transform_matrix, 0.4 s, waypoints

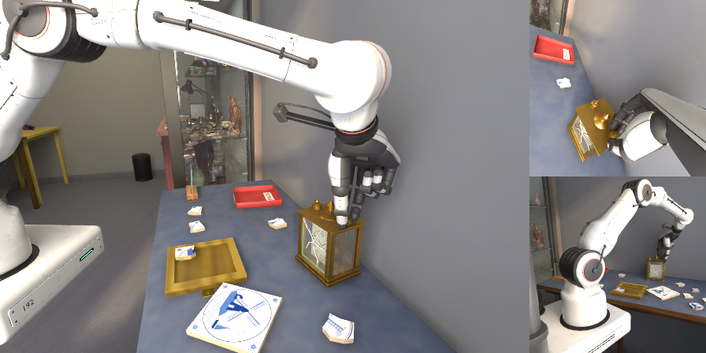R 773 79 159, -2 1 -100, 51 86 0, 19, tips 22 46 177, 34 86 178, 9 87 179, -14 61 79, -31 60 72. Base. Camera 627 -439 398, -4 95 -30, 100 4 -1
matrix: -0.859 0.512 -0.015 0.773 0.512 0.859 0.005 0.079 0.016 -0.003 -1.000 0.159; gripper: 0.019; thumb: 0.022 0.046 0.177; index: 0.034 0.086 0.178; middle: 0.009 0.087 0.179; ring: -0.014 0.061 0.079; little: -0.031 0.060 0.072
base: 0.000 0.000 0.000

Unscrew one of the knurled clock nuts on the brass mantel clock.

matrix: -0.533 0.846 -0.011 0.772 0.846 0.533 0.001 0.081 0.007 -0.009 -1.000 0.159; gripper: 0.026; thumb: 0.022 0.043 0.177; index: 0.034 0.090 0.178; middle: 0.009 0.091 0.178; ring: -0.014 0.058 0.087; little: -0.030 0.056 0.081
base: -0.001 0.000 0.000
